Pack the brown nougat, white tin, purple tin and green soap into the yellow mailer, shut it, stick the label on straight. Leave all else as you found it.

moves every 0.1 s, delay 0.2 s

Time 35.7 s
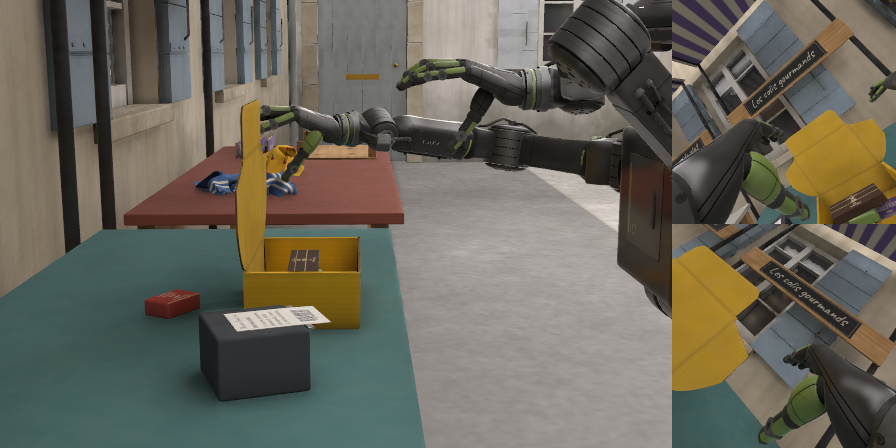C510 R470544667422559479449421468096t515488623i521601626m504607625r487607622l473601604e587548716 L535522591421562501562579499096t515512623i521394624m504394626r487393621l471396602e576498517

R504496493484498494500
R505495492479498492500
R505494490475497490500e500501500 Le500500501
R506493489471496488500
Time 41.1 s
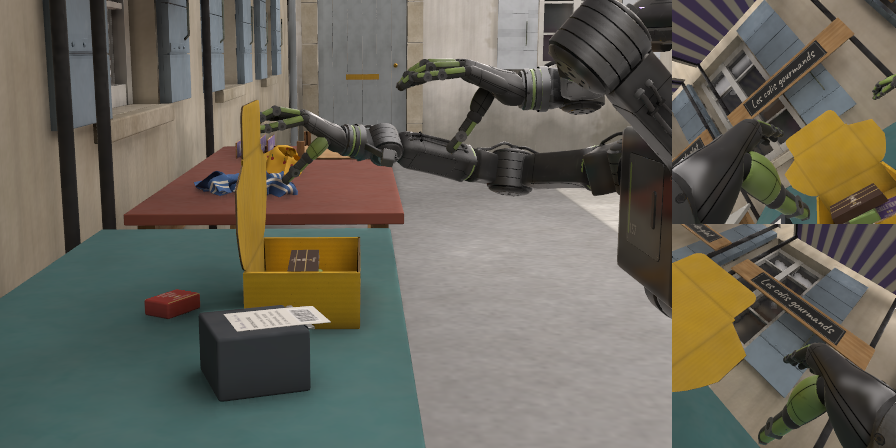C510 R472544669414547479461414469096t515488623i521601626m504607625r487607622l473601604e589560717 L535522591421562501562579499096t515512623i521394624m504394626r487393621l471396602e576498517

Ri500498500 L461497500
Rt500506501m500495500r500495500 L449497501e491512497
Rm500496500r500496500 L443497501e490512500
Ri500504498 L441497502e488513504
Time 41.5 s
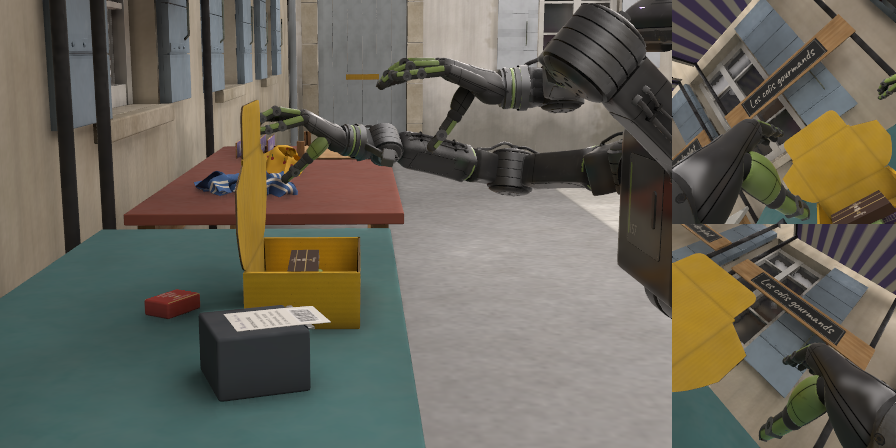C510 R472544669414547479461414469092t515492624i521596627m504602625r487602622l473598606e589560716 L521522592421562500562579499096t515512623i521394624m504394626r487393621l471396602e573503516

L441497502501501501500e487514507
Rt500504500i500507498 L441497502e487514510
Rt500508501i500504499m500498500 L441500501e485515515
Rt499500500i500503498m500499500 L444505501e485516517
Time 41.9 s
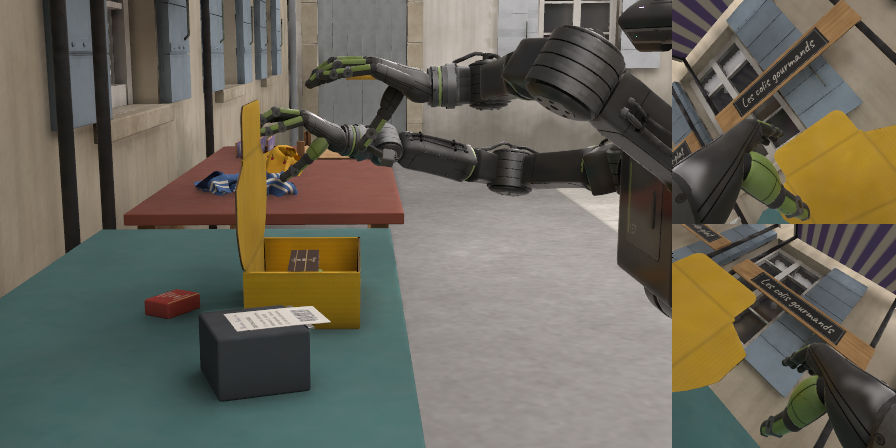C510 R472545669414547479461414469088t515495624i521595627m504599625r487599622l473597606e589560717 L495521592421562501562579499096t515512623i521394624m504394626r487393621l471396602e568508519

Rt500497500 L455510501e487516516
L469514500
Ri501504498 L489513500501501503500
Ri501504498 L507511499500501504500
